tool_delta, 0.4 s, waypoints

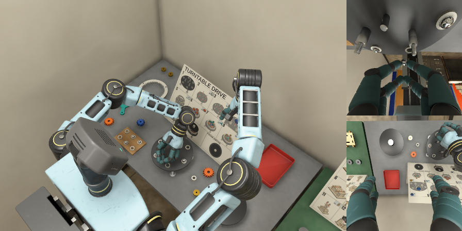R 198 931 680, 0 100 0, -71 0 70, 112, tips 19 -66 131, 19 66 131, -19 66 131, -19 -66 131. L -90 1201 698, -47 73 -50, 73 0 -68, 10, tips 18 12 131, 19 -13 131, -19 -7 131, -19 6 131. Base. Camera 1310, -3 79 61, 100 4 0

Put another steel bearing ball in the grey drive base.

R500500500 L515513512502501502490t500497499i500505498m500504498r500494498 B500500500
